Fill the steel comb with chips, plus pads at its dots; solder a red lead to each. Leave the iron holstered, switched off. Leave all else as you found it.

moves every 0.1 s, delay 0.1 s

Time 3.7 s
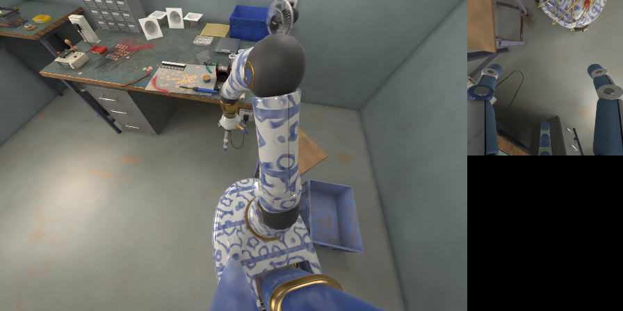C560 R503655372500600500402500480142t500418647i571541647m429541647e522536316

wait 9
R501498498500501500500
R504492490500507500500t500506500i495497500m505497500
R507484480500515500500t500512500i490494500m510494500
R511474468500524500500t500511500i490494500m510494500
R514470460500530500500t500509499i491495499m509495499
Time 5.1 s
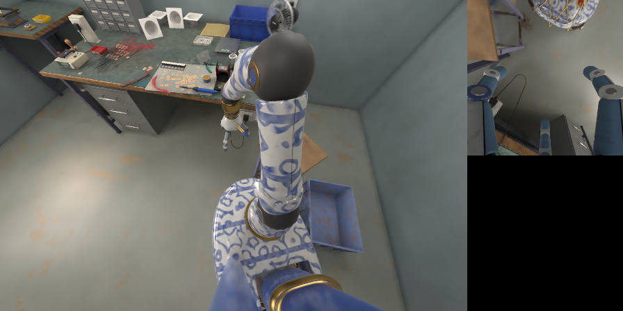C560 R505651366500600500400500494130t500427647i563536647m437536647e523534311

R514473462500528500500t500506500i491495500m509495500
R511480471499521500500t500505500i490495500m510495500
R506490484499511500500t500506500i490494500m510494500
R502496494t500507500i490494500m510494500
Rt500508500i490494500m510494500
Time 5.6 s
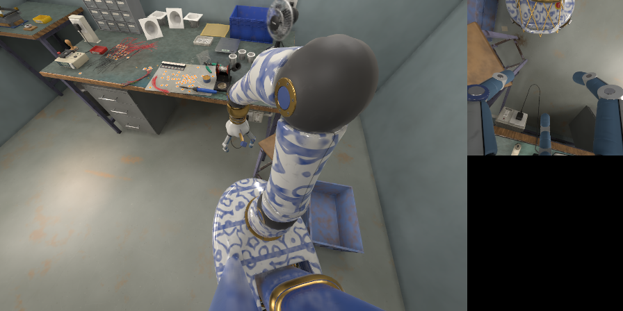C560 R510640352500600501405499530104t500437647i550529647m450529647e529526292

Rt500508500i490494498m510494498
Rt500508500i490494494m510494494
R500496500t500508500i490494490m510494490e499496501
R500488500t500508500i489494488m511494488e499488501
R500480500t500511495i490494492m510494492e500480501
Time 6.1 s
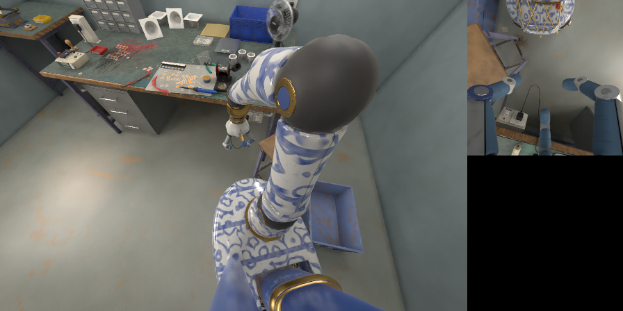C561 R505644349500600500404500528070t500449647i534519641m466519641e525529289

R500477500t500512491i490494496m510494496e500477500
R500478500t500511489i491495499m509495499e500478501
R500483500t500512490i495497499m505497499e499482501
R501491500t500510494i496498499m504498499e499490501
Rt500508498e500497500
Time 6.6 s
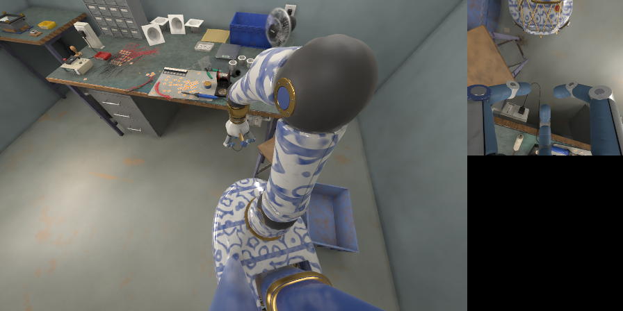C561 R504644348500600500404500529035t500469634i520511633m480511633e524530288

Rt500505500i498499500m502499500
Rt500504500
Ri501500500m499500500
Rt500505498i496498498m504498498
Rt500502500i499500500m501500500 B502502499
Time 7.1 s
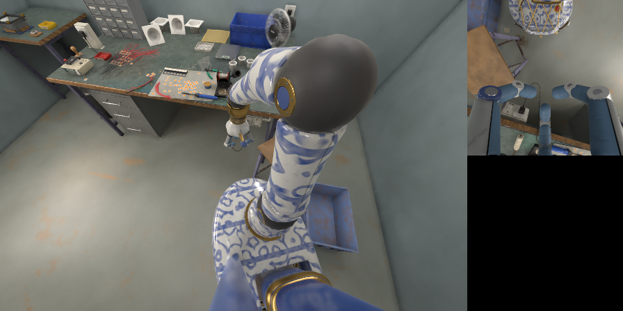C561 R504645348500600500404500529027t500477633i518510633m482510633e524530288

Rt500502499i497498499m503498499 B506505497
Rt500506497i492495495m508495495 B511510495
Rt500501501i501501501m499501501 B515515492
Ri503502502 B520519490
Ri505503503m495503503 B525523488
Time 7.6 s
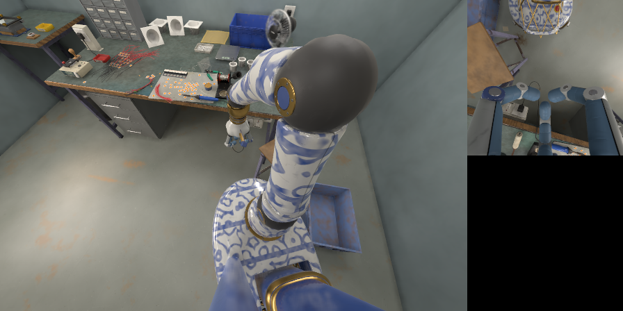C561 R504644345500600500404500529014t500483631i512507630m488507630e524529285

Rt500499500 B529527486
B533531483
B536534481
B540537480
B543539479
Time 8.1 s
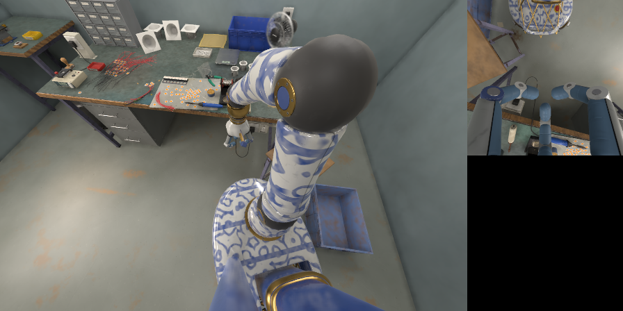C561 R502645345500600500404500529023t500480632i517510632m483510632e522530285

B546542478
B548544476
B550546475
B552547474
B553548474
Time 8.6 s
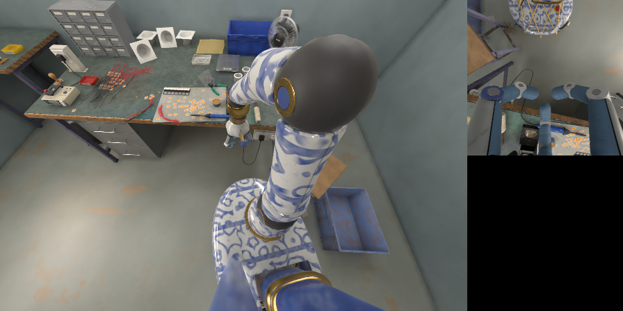C561 R503644346500600500405500530023t500480632i517510632m483510633e524529284

B553549474
B553549474
B553548474
B552547474
B551546475
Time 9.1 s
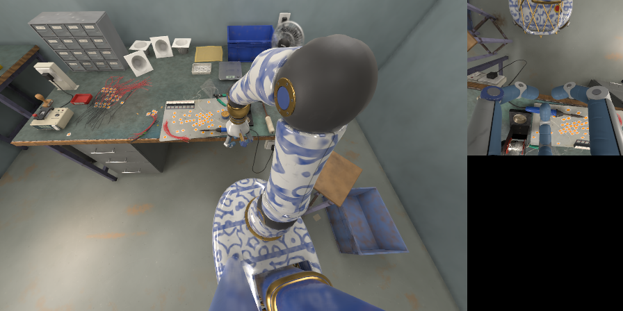C561 R504646348500600500405500530023t500480632i517510632m483510633e525532286

B549545475
B547544477
R500500500500501500500 B545541478
B542539479
B538535481
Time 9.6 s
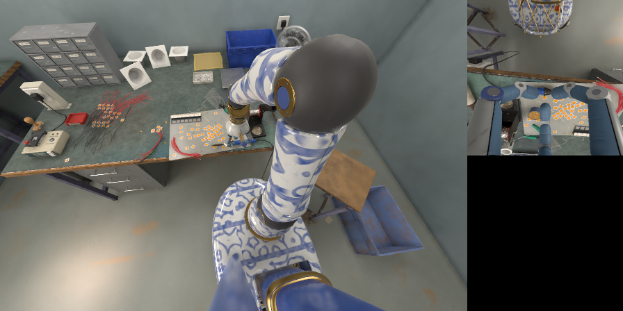C561 R504642350500600500405500531023t500480632i517510632m483510633e525528288

B534532483
B531529485
R501499500 B527525486
B523521488
B518517491
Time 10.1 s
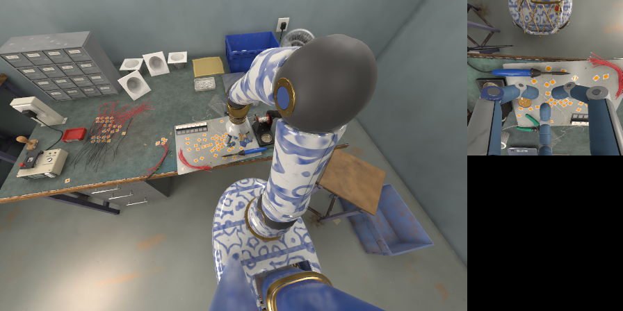C561 R503642350500600500405500531023t500480632i517510632m483510633e523528289

B513513494
B508508496
hold
hold
hold
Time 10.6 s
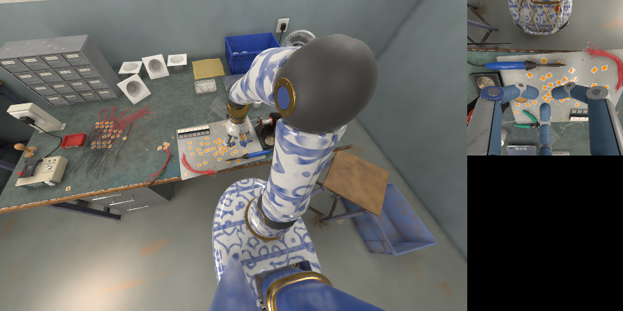C561 R504644345500600500405500530023t500480632i517510632m483510633e523530285

hold
hold
R494501502500509500500
R487502505500519500500
R480504508500528500500
R476505509500535500500
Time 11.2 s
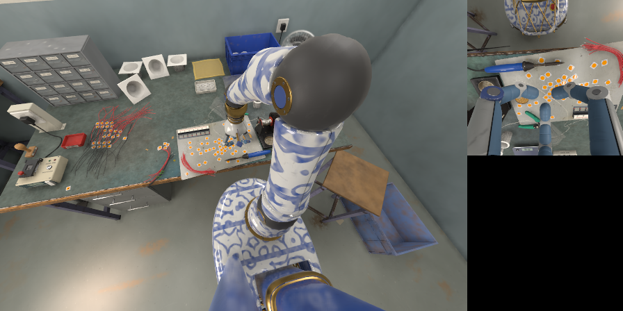C561 R501644346500600500409500542023t500480632i517510632m483510633e522530287

R474507509500539500500
R473507509500540501500
R473507510500540501500
R473507510500540501500
R473508510501540500500
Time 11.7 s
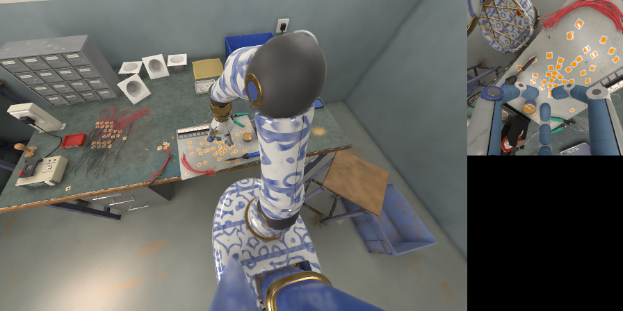C561 R489647350500600500449500586023t500480632i517510632m483510633e514533294

R474509509501539500500
R474510509500539500500
R474510509500540501500
R474511509501540501500
R475511509501540500500
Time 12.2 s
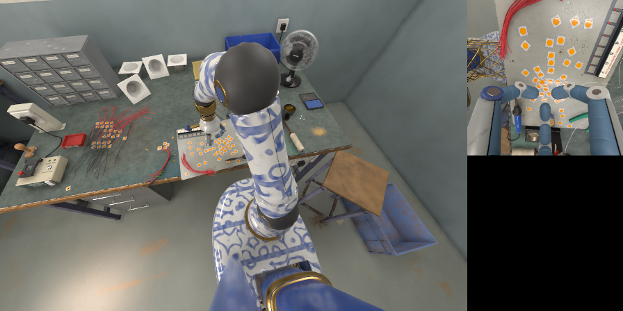C561 R474652356500600499524500597023t500480632i517510632m483510633e503538300

R476512509500540500500
R476513509500539501500
R476514508501539501500
R477515508501540500500
R478517508500540500500
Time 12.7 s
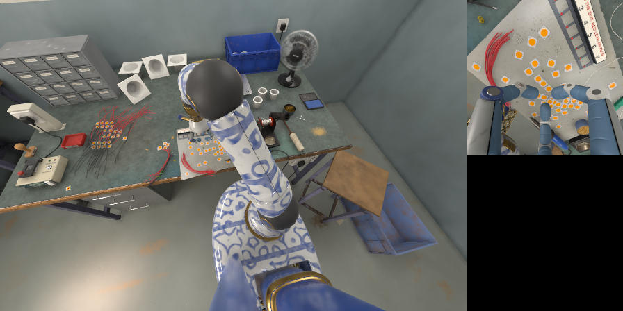C561 R461659361500600500582500558023t500480632i517510632m483510633e490546304

R479519508500539500500
R482521507501539500500
R484522505501538501500
R490520504501533501500
R495516502501525500500
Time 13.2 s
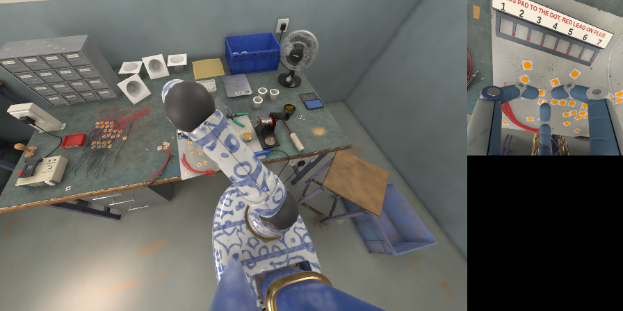C561 R452668364501600499600499497023t500480632i517510632m483510633e477557306

R498509500500514500500
hold
hold
hold
hold
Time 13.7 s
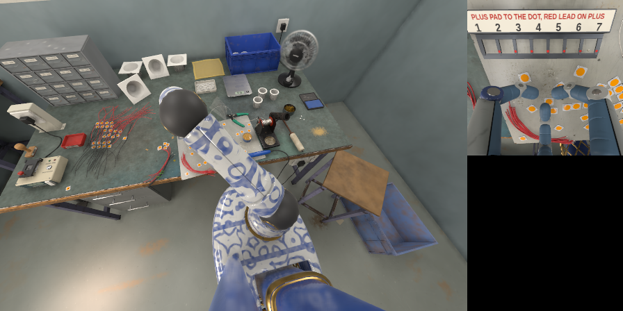C561 R449674365500600500594500467023t500480632i517510632m483510633e474561306

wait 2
R503500503500491500500
R506500506500481500500
R509500509501470500500
R511500510501463500500
R513500510500460500500
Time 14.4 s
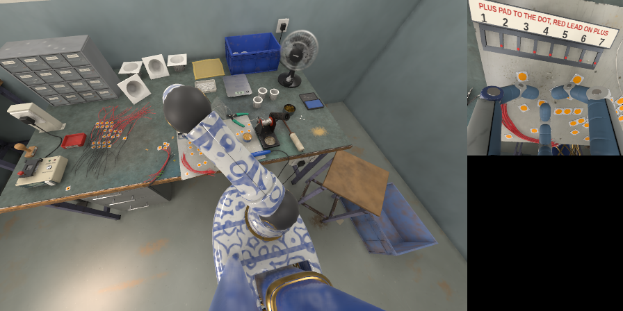C561 R452674367500600500600500491023t500480632i517510632m483510633e476560309

R513500511499460500500
R513500511500459500500
R513501511500459500500
R513501511500459500500
R512502511500459500500
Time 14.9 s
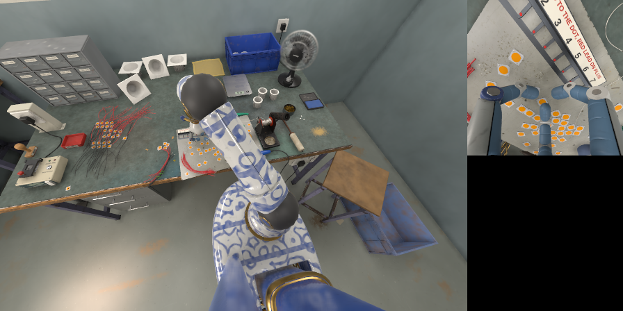C561 R458674373500600500580500560023t500480632i517510632m483510633e484559316

R512502511500460501500
R512503510500461500500
R510503509500467500500
R506504506500475500500
R503503503500486500500
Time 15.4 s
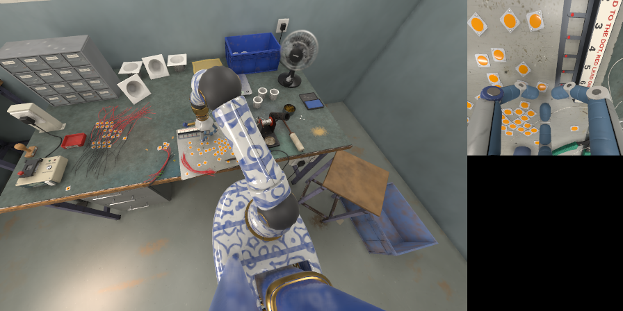C561 R464675378500600500528500596023t500480632i517510632m483510633e492559323

hold
hold
hold
hold
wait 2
R498502497
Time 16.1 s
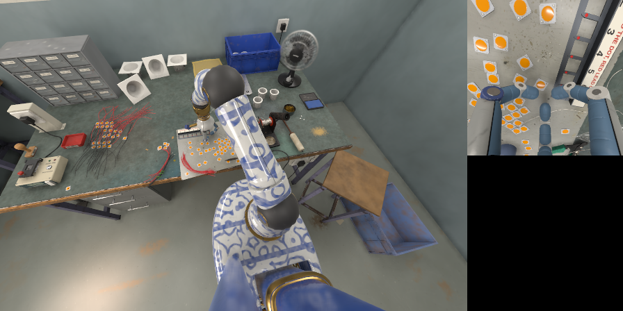C561 R465676379500600500511500599023t500480632i517510632m483510633e493560325

R495505494500501500500
R494506493
R496505495
R498504498
R500504500
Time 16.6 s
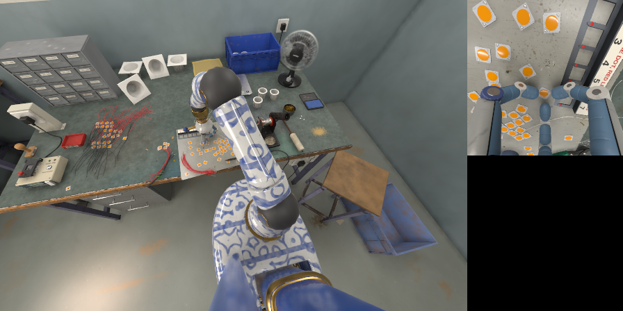C561 R463679377500600500512500599023t500480632i517510632m483510633e492561324

R500502500
hold
hold
hold
R500501500
R500502500
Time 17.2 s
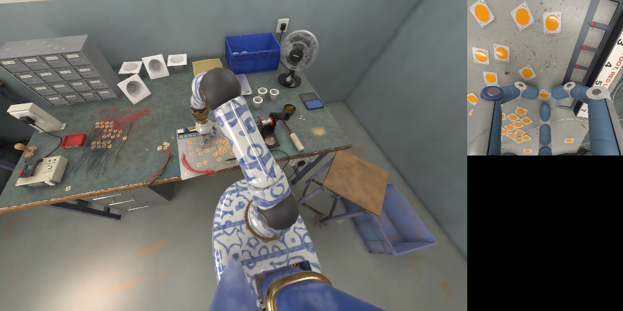C561 R463680376500600500512500599023t500480632i517510632m483510633e492561324

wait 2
Rt500505500i496498500m504498500
hold
Rt500505500i496498500m504498500
Rt500499500i499499500m501500500
Rt500502498i497498497m503498497
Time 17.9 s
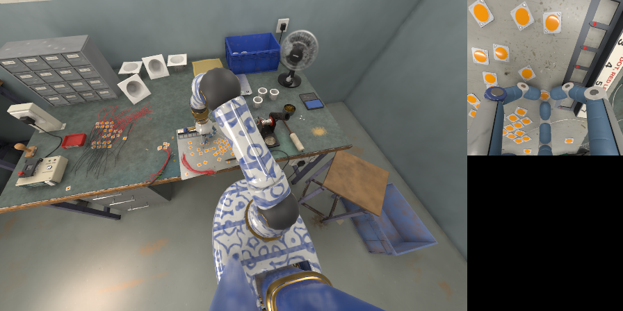C561 R463680376500600500512500599018t500484633i515509633m485509633e491561325

Ri495497497m505497497
Rt500503498
hold
hold
R500497500
R498494500
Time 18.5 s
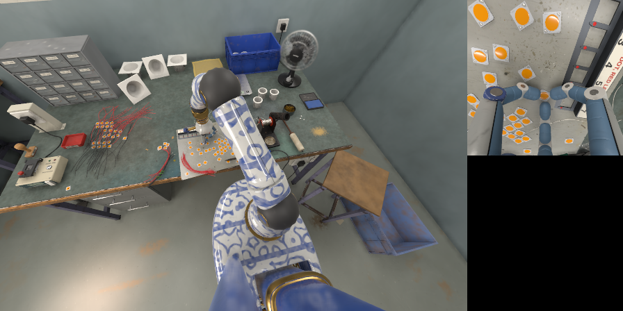C561 R463680376500600500512500599018t500483632i515509633m485509632e491561325

R489491499500497500500
R476491498501493500500
R460493496501490500500
R448496495501488500500
R443500495501486500500
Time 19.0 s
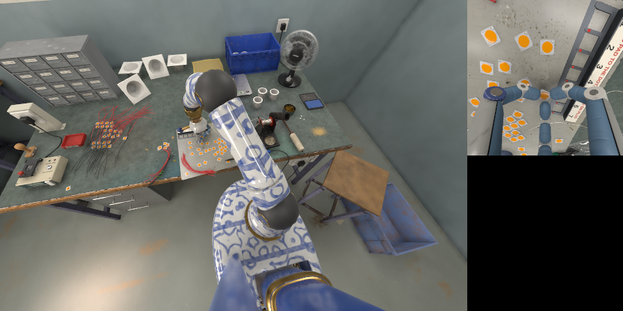C561 R454676376500600501504499600018t500483632i515508633m485509633e488562323

R445503495502486501500
R455506496502489501500
R467508496501492501500
R482506498501495501500
hold
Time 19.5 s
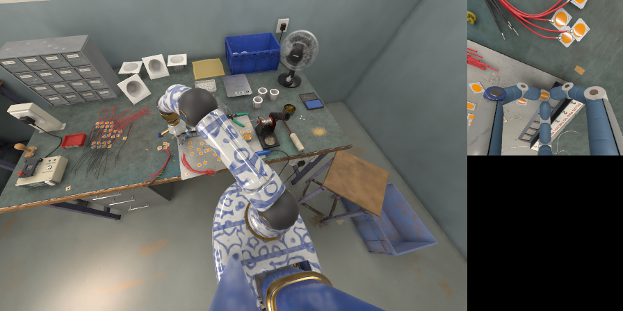C561 R429678374500600503483497598018t500483632i515508633m485509633e477573322

R500500501
hold
hold
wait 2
R501501500
R501502500
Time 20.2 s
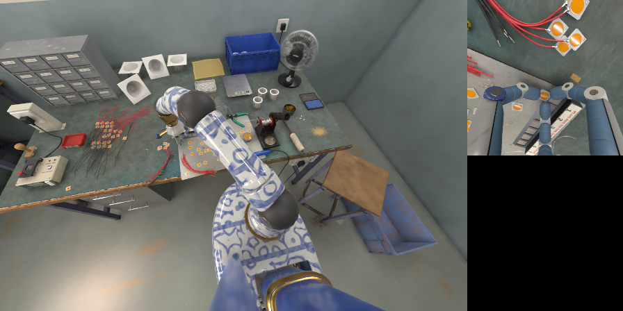C561 R427679374499600504481496598018t500483632i515508633m485509633e476574322

R500502500
R500501500
hold
hold
Rt500501499i498499498m502499498
Rt500500499i499500500m501500500
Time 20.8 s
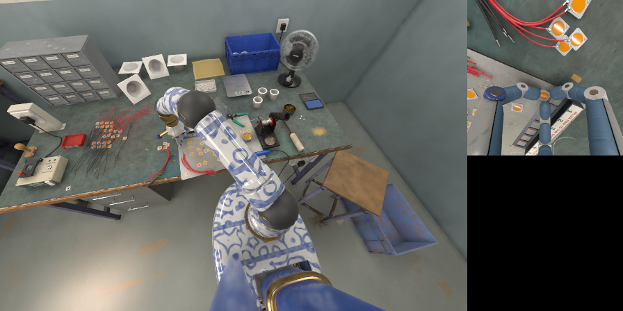C561 R427679374499600504481496598018t500483632i515508633m485508633e476574322

Rt500499500i501501500m499501500
Rt500498500i502501500m498501500
hold
hold
R500498500i502501501m498501501
R500494500
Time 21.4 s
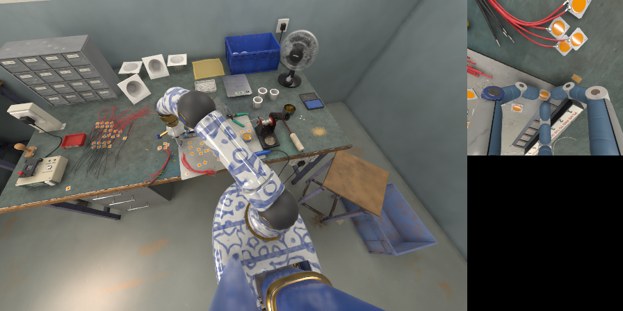C561 R427680374499600504481496598021t500481632i516509632m484509632e476574322

R500493499
hold
hold
hold
R501497499t500494501i504503500m496503500
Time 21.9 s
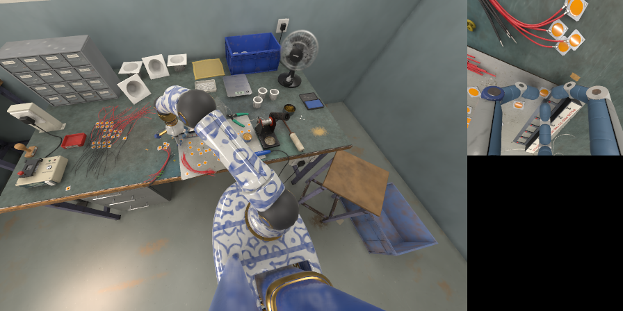C561 R427678373499600504481496598023t500481632i517510633m483510633e476573321

R501495499t500488502i509505500m491505500
R500495501502500500500t500486503i513508504m487508504
R499495504505500501500t500486508i515509511m485509511
R499495505507500501500t500484512i513507511m487507511
R498494505507500501500i511506509m489506509
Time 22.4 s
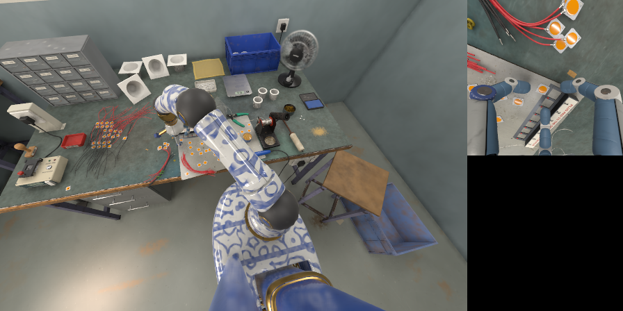C561 R427676374498600508481492598059t500464639i533519641m467519641e477571320

R498494505507500501500i506503504m494503504
R499495506508500502500
R499495506508500502500
R499494506507500502500t500498500m499503500
R499495506507500501500
